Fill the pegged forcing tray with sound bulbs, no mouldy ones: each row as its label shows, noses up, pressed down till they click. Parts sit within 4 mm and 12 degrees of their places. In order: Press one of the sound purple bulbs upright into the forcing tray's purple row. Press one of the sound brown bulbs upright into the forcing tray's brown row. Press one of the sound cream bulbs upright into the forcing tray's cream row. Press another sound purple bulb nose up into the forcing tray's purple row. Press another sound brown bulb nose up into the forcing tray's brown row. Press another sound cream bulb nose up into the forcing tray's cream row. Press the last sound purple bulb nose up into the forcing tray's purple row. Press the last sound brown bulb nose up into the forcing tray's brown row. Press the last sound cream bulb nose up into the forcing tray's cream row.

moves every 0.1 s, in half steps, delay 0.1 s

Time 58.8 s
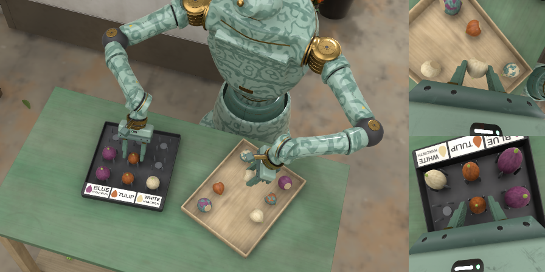C558 R451924488489586451402498519050e432882583 L549916466457590502506500600043e641875487

R499500502
R500496503 L499498502501498498500
R508480506 L496488505504494495500
R517462511500498503500 L492478506506490492500
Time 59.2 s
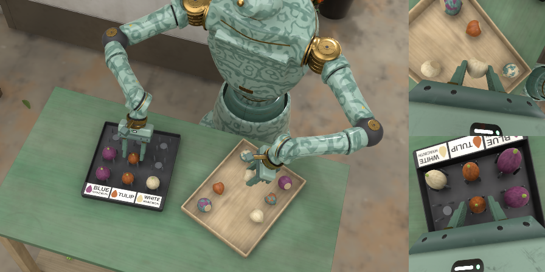C558 R451924488489586451402498519050e432882583 L549915466458591503504499600043e641874487

R530446517499484514500 L486470511513484487500
R546438519495468525511 L478466518518476481500
R553440520495460532500 L471466523522470476500
R555446519495456535500 L464466525523468475500
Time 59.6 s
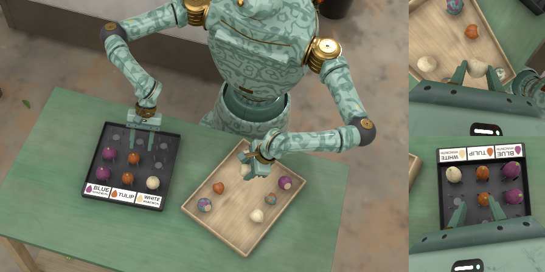C558 R459912492486583447401485503060e431876584 L545909469468594508489488599043e633870484

R559448517495454535500 L463466527525468476500
R560450515495454535500 L462468528525468476500
R561452516495456535500 L460470530523468475500
R563454515494454536500 L459470528523466475500
